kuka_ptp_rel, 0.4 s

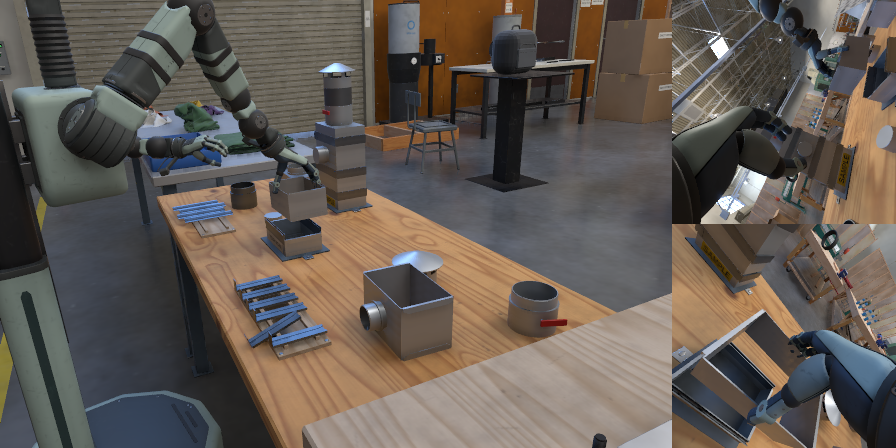R joints 140 -2 21 115 27 9 20, 524 -129 158, 1 0 -100, 98 -17 1, 81, tips 12 -15 101, 18 94 101, 4 93 104, -10 93 101. L joints 121 79 14 124 -38 -8 -131, 470 215 188, 73 -38 -57, -24 64 -73, 36, tips 13 -15 105, 20 -63 105, 6 -63 105, -9 -34 55. Torso joints 678. Base. Camera -117 -1239 521, 53 77 -34, 82 -58 -4

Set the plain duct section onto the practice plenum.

R: PTP_REL {A1 -3.01, A2 -2.20, A3 0.62, A4 1.33, A5 1.40, A6 3.90, A7 3.87}
R: SET_thumb({thumb_x 1.3, thumb_y -0.5, thumb_z -0.3})
L: PTP_REL {A1 0.11, A2 0.10, A3 -0.06, A4 0.11, A5 0.09, A6 0.02, A7 -0.10}
L: GRIP(36.1)
